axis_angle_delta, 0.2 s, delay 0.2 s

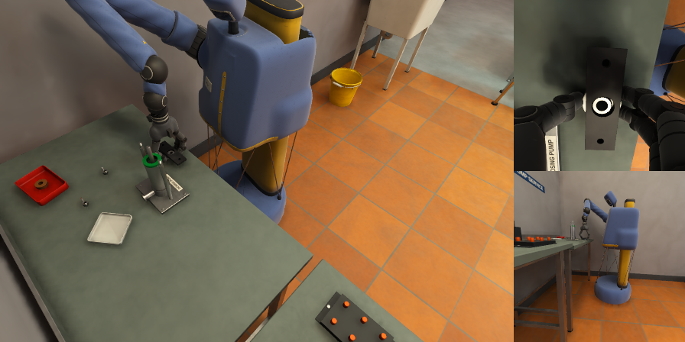R 427 77 825, -1 0 -100, -99 -16 1, 44, tips 0 -32 176, 15 34 178, -15 35 178. Base. Camera 689 932 1697, -42 -50 -76, -79 61 4

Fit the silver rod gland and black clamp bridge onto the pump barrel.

position: 0.0 0.0 4.7; gripper: 3.0; thumb: 0.0 2.2 -0.8; index: 0.0 -1.7 -0.4; middle: 0.0 -1.9 -0.5
